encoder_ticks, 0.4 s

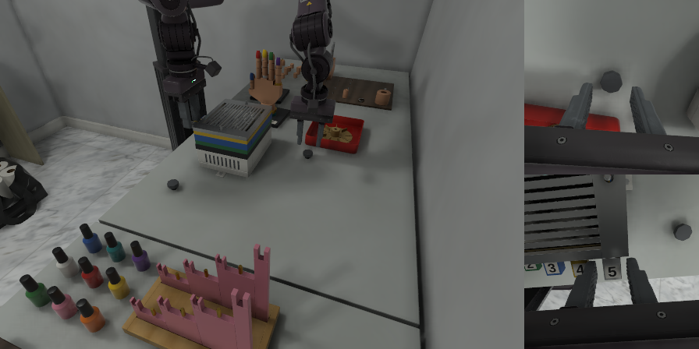R joints 93 42 -114 110 -68 -5 122, 422 -169 135, 0 0 -100, 57 -82 0, 32. L joints 86 7 -126 55 -56 16 94, 583 103 58, 0 0 -100, -77 -64 0, 42. Torso joints 821. Base. Camera 1098 -413 495, -65 45 -61, 57 82 0
3109,2523,750,3298,1272,1989,3435,32,3022,2129,613,2669,1409,2232,3117,42,821,0,0,2048

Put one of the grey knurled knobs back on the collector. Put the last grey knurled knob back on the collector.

3160,2555,742,3290,1256,2036,3192,42,3019,2127,611,2664,1411,2233,3116,42,822,0,0,2048
